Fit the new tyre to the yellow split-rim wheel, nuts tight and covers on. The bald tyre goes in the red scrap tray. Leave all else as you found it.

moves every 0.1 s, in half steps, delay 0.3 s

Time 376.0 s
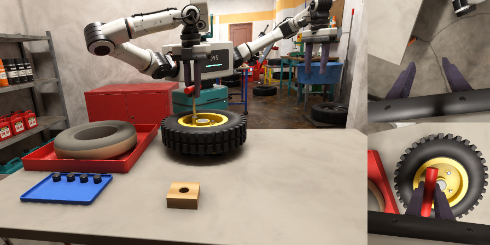C517 R506541462500600500583500444021e433487452 L638532509500600500462500592062e637481582

R500496500500406500500e502504496
R500500500500390500500
R500500500500388500500
R500498500500386500500e504508495
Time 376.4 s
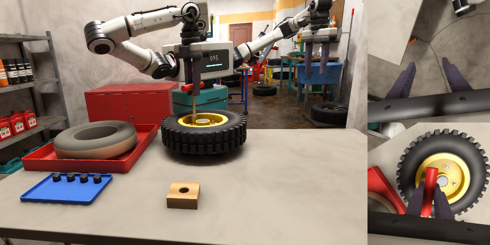C517 R506539462500600500583500445021e433486452 L638532509500600500462500592062e637481582

R498498499499386502500
R500498500499386502500
R500500500500386500500e502510494
R500500500500386500500
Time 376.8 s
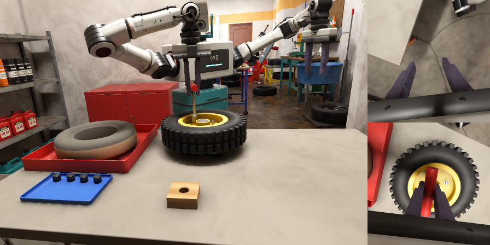C517 R506539462500600500598500518021e433489451 L638532509500600500462500592062e637481582

R500500500500386500500
R500500500500386500500e504508495
R501498498500386500500
R500498500498386499500
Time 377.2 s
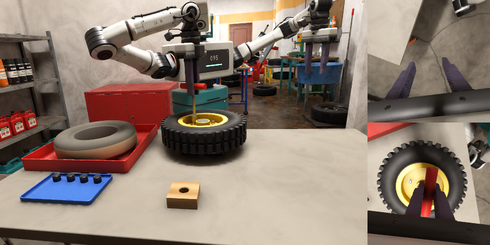C517 R506539462500600500539500592021e435492449 L638532509500600500462500592062e637481582

R500500500500386500500e504508495
R500500500499386502500
R500498500500386500500
R500500500500386500500e502510496
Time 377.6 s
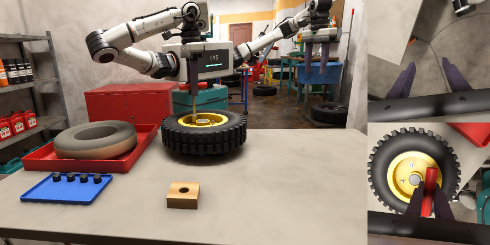C517 R506539462500600500464500593021e435493448 L638532509500600500462500592062e637481582

R500500500500386500500
R500498500500386500500
R500498500500386500500e504508495
R502500501500386500500
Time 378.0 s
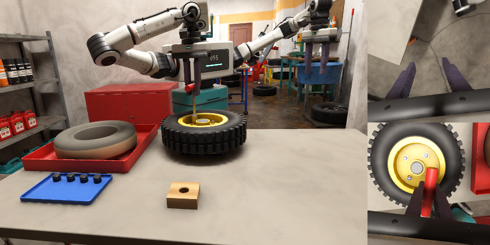C517 R506539461500600500402500521021e437496447 L638532509500600500462500592062e637481582

R502500501500386500500
R500500500500386500500e502510496
R500500500500394500500
R499504502500436500500
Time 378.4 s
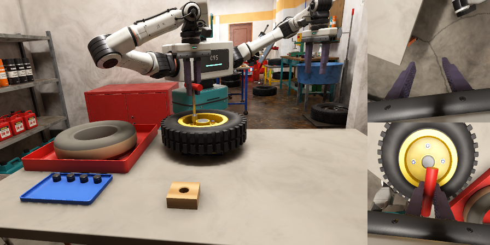C517 R506539462500600500422500438021e438498445 L638532509500600500462500592062e637481582

R499512502500478500500
hold
R500502500
hold
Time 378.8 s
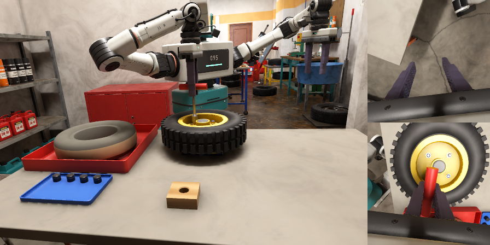C517 R506540462500600500472500404021e438500445 L638532509500600500462500592062e637481582

hold
R500500500500550500500
R500500500500600500500e493486506
R500498500501614498500
R500498500501614498500
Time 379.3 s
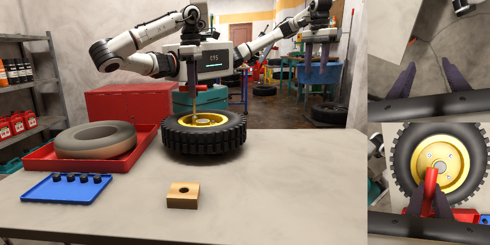C517 R506541462500600500467500405021e438500445 L638532509500600500462500592062e637481582

R500498500500616500500
R502498501500616500500e495484507
R500498500500616500500
R500498500500616500500
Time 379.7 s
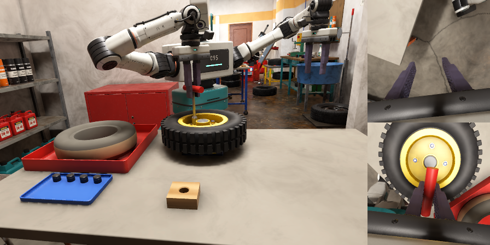C517 R506541462500600500406500465021e437498446 L638532509500600500462500592062e637481582

R500498500500616500500
R500498500500616500500
R500498500498616499500e495486507
R500498500498616499500
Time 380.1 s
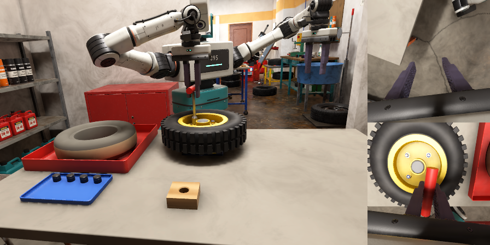C517 R506541462500600500414500551021e436496447 L638532509500600500462500592062e637481582

R500498500500618500500
R501498498500618500500e498488506
R501498498500616500500
R500500500500616500500
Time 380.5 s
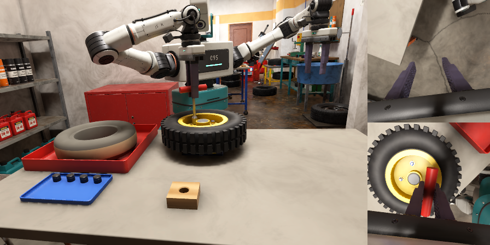C517 R506541462500600500486500599021e435494448 L638532509500600500462500592062e637481582

R500500500500616500500e497486507
R500500500500616500500
R500500500500616500500
R500500500500616500500
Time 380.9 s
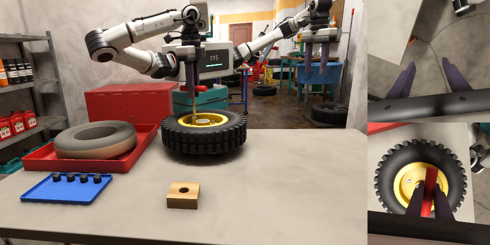C517 R506541462500600500561500580021e434492449 L638532509500600500462500592062e637481582

R500500500500616500500e496484509
R500500500500616500500
R500498500500616500500
R500498500500606500500
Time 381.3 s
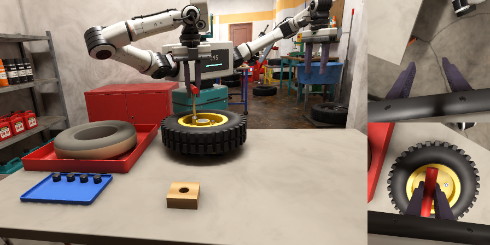C517 R506541462500600500600500502021e433490450 L638532509500600500462500592062e637481582

R500492500500560500500
R500486500500506500500
R500488500500448500500e502496501
R499496502500406500500e503502497
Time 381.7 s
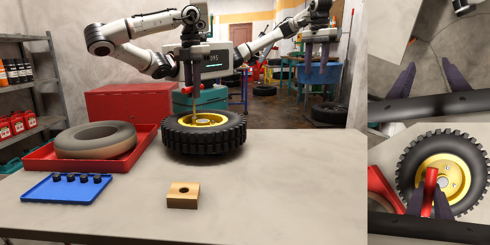C517 R506541462500600500563500422021e433487452 L638532509500600500462500592062e637481582

R500498500500390500500
R500500500500386500500
R500500500499386502500e504506495
R500498500499386502500
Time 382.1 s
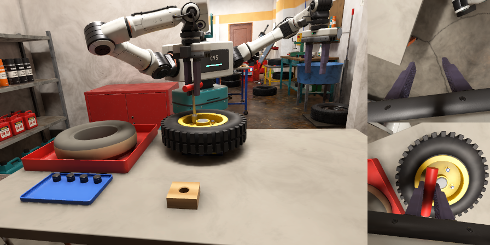C517 R506539462500600500591500459021e433488451 L638532509500600500462500592062e637481582

R500498500500386500500
R498500499500386500500
R498500499500386500500e502508496
R500498500500386500500
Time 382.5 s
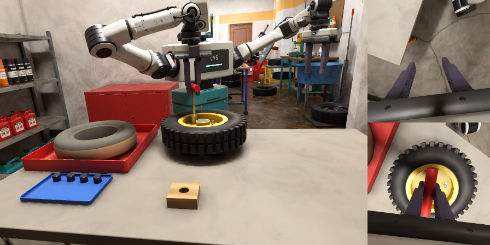C517 R506539462500600500594500535021e434489450 L638532509500600500462500592062e637481582

R502498501500388500500
R500500500499388502500
R501500498500386500500e503504497
R500500500500384500500
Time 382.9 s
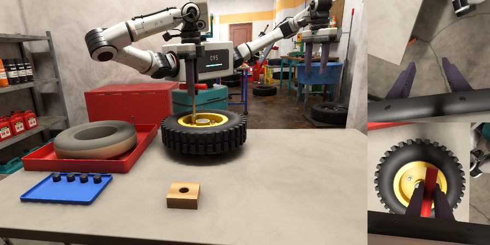C517 R506539462500600500523500597021e435493448 L638532509500600500462500592062e637481582

R500498500498386499500
R500498500500386500500
R500498500500386500500e506508496
R500500500500386500500
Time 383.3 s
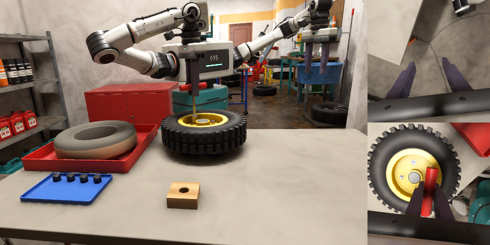C517 R506539462500600500439500579021e436495447 L638532509500600500462500592062e637481582

R500500500500386500500
R500500500500386500500e503506497
R502498501500386500500
R502498501500386500500
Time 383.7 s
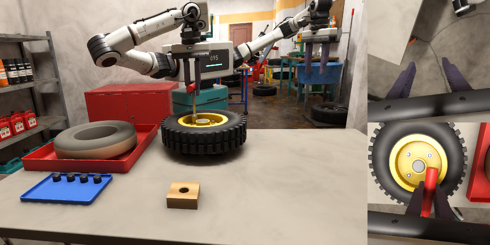C517 R506539462500600500400500504021e437497446 L638532509500600500462500592062e637481582

R500500500500386500500
R500500500500394500500e499508497
R499506502500434500500
R499512502
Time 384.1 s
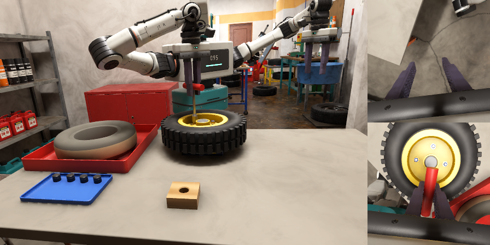C517 R506539462500600500433500425021e439500445 L638532509500600500462500592062e637481582

hold
hold
R500500500500498500500
hold
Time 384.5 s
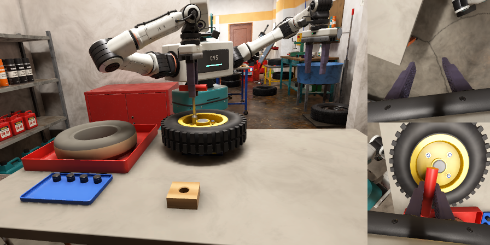C517 R506541462500600500468500405021e438501445 L638532509500600500462500592062e637481582

hold
R500498500500550500500
R500498500500600500500
R500498500501616498500
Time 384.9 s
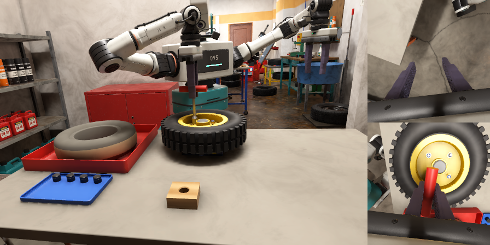C517 R506541462500600500469500405021e438501445 L638532509500600500462500592062e637481582

R500498500501616498500e493486508
R500498500500616500500
R500498500500616500500
R500498500500616500500e498488506
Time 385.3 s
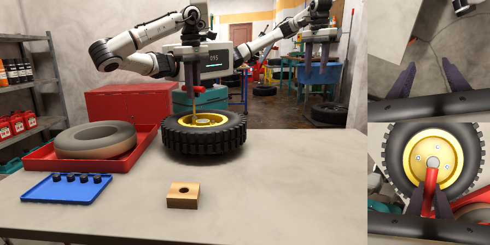C517 R506541462500600500414500449021e437499446 L638532509500600500462500592062e637481582

R500498500500616500500
R500498500500616500500
R500498500500616500500e495486507
R500498500500616500500
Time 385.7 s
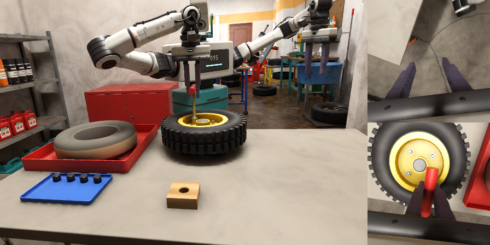C517 R506541462500600500406500535021e436497447 L638532509500600500462500592062e637481582

R500498500500616500500
R500498500499618502500
R500498500499618502500e496486505
R500498500500616500500
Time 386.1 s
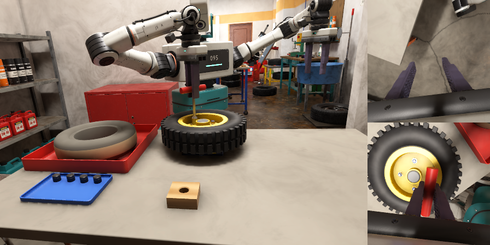C517 R506541462500600500469500595021e435495448 L638532509500600500462500592062e637481582

R500498500500616500500
R500500500500616500500e500486506
R500500500499616502500
R500500500500616500500
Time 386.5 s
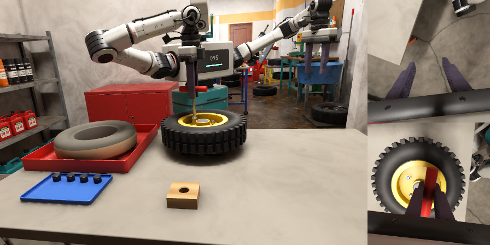C517 R506541462500600500555500583021e434493449 L638532509500600500462500592062e637481582

R500498500500616500500
R500498500500616500500e497486507
R500498500500616500500
R500498500500616500500
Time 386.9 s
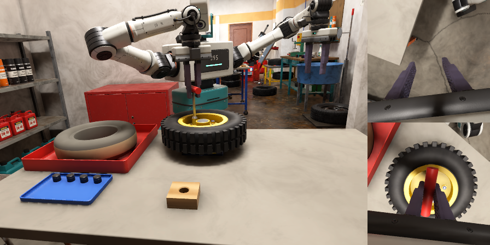C517 R506541462500600500598500520021e434491450 L638532509500600500462500592062e637481582

R500498500500608500500e497488507
R500492500500562500500
R500486500500504500500
R499488502500446500500
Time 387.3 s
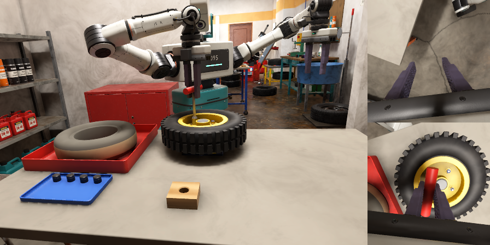C517 R506541462500600500570500428021e433488452 L638532509500600500462500592062e637481582

R499496502500406500500
R500500500500390500500e502508494
R500500500500386500500
R500498500500386500500
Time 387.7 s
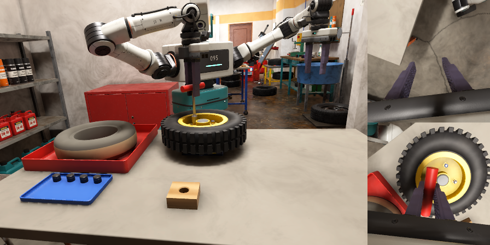C517 R506539462500600500578500437021e433488451 L638532509500600500462500592062e637481582

R498500499499386502500
R499500497499386502500e504506495
R500500500500386500500
R502498501500386500500
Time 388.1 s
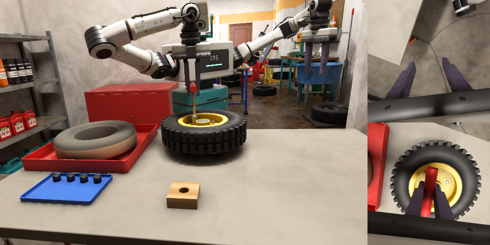C517 R506539462500600500598500519021e434491450 L638532509500600500462500592062e637481582

R500498500500386500500e504508495
R500498500500386500500
R500500500500386500500
R500500500500386500500e504508495
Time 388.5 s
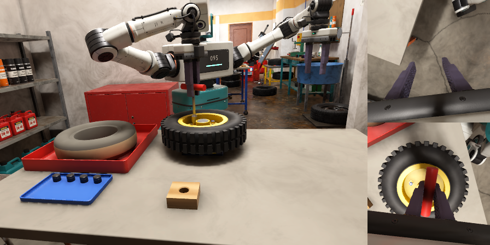C517 R506539462500600500547500588021e435493449 L638532509500600500462500592062e637481582

R500498500500386500500
R500498500498386499500
R500500500498386499500e506508496
R500500500500386500500
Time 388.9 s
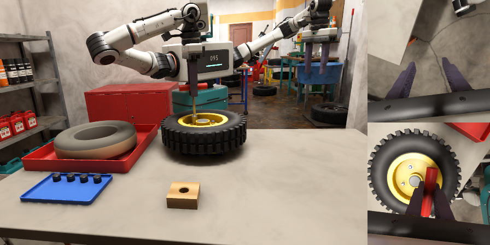C517 R506539462500600500473500596021e436494448 L638532509500600500462500592062e637481582

R500498500500386500500e503506497
R500500500500386500500
R500498500500386500500
R500500500500386500500e506508496
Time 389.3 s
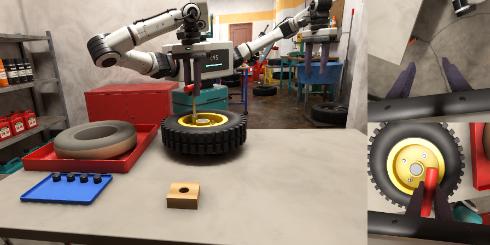C517 R506539462500600500405500530021e437497446 L638532509500600500462500592062e637481582

R500500500500386500500
R500498500500386500500
R502500501500394500500
R502506501500436500500e501506498
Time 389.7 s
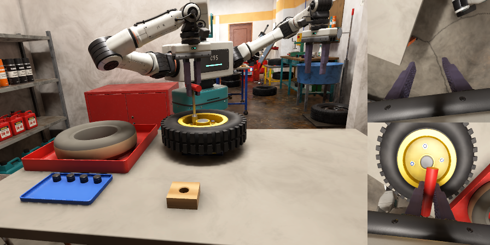C517 R506539461500600500416500445021e438499445 L638532509500600500462500592062e637481582

R500512500500478500500
hold
R500502500
hold
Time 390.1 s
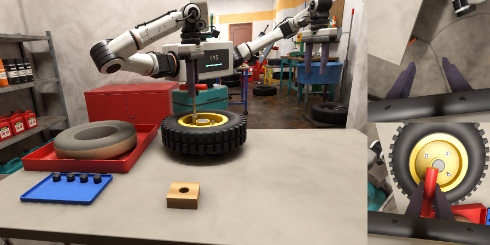C517 R506540462500600500462500407021e439501444 L638532509500600500462500592062e637481582

hold
R500500500500550500500
R500500500500600500500
R500498500500614500500e493486506
R500498500500614500500
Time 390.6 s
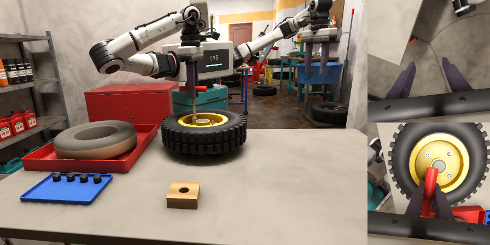C517 R506541462500600500464500407021e438502445 L638532509500600500462500592062e637481582

R500498500500616500500
R500498500498616499500
R500500500498616499500e493484508
R500500500500616500500
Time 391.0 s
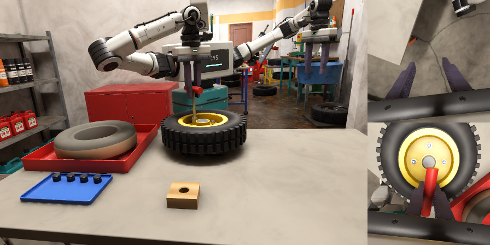C517 R506541462500600500404500473021e437499446 L638532509500600500462500592062e637481582

R500498500500616500500
R500498500500616500500
R500498500500616500500
R500498500500618500500e495486507
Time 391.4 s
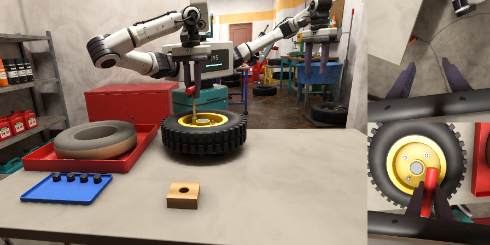C517 R506541462500600500419500559021e436497447 L638532509500600500462500592062e637481582

R500498500500618500500
R500498500500612500500
R500498500500594500500
R500498500500576500500e500490504
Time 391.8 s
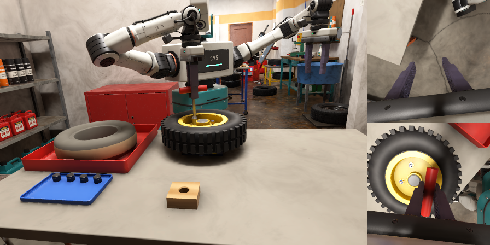C517 R506541462500600500496500600021e435495448 L638532509500600500462500592062e637481582

R500498500499568502500
R500498500499566502500
R500498500500568500500
R500498500500568500500e496490505
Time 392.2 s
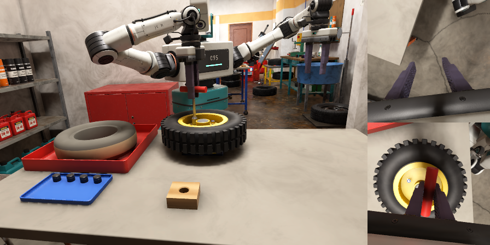C517 R506541462500600500560500580021e434493449 L638532509500600500462500592062e637481582

R500498500500570500500
R500498500500572500500
R500498500500572500500
R500498500500572500500
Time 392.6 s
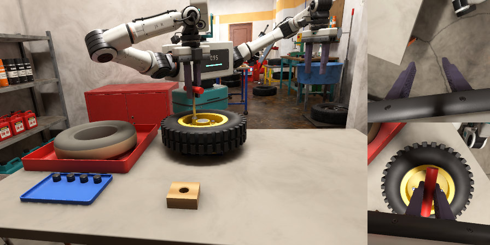C517 R506541462500600500588500547021e434492449 L638532509500600500462500592062e637481582

R500498500500574500500
R500498500500572500500e498490506
R500498500500558500500
R500498500500542500500
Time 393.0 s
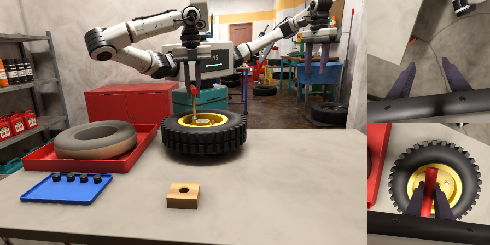C517 R506541462500600500600500500021e434491450 L638532509500600500462500592062e637481582

R500498500500536500500
R500498500500536500500
R500498500500536500500
R500498500500534500500
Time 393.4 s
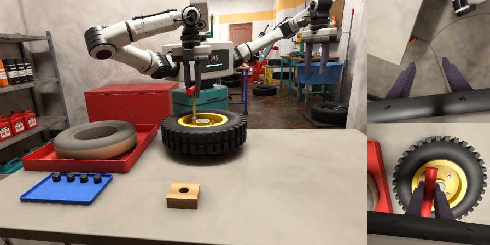C517 R506541462500600500593500463021e434490450 L638532509500600500462500592062e637481582

R500498500500526500500
hold
R500498500500516500500
hold
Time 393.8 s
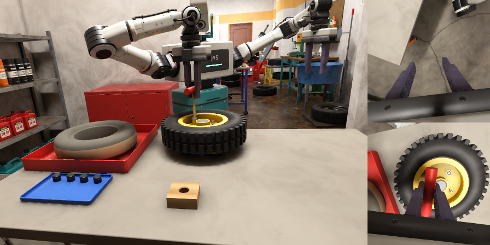C517 R506541462500600500586500450021e434490450 L638532509500600500462500592062e637481582

R500498500500512500500
R500498500500500500500
R500496500500484500500
R500484500500472500500
R500468500500460500500e503486503
